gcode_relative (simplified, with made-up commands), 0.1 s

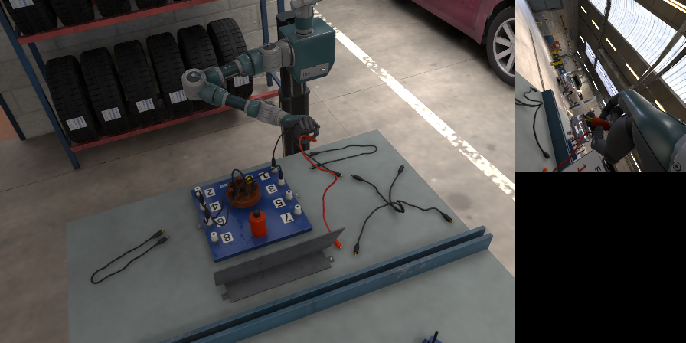R 513 -182 226, 86 11 -50, 31 66 68, 3, tips 18 33 106, 18 58 108, 6 45 63, -10 43 56, -22 42 51. Base. Camera 1683 -717 1283, -71 19 -68, 34 94 -9

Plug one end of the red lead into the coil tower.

G91 G1 X4.9 Y-13.0 Z-0.6 A-1.7 B-0.7 C-3.4 S0.0
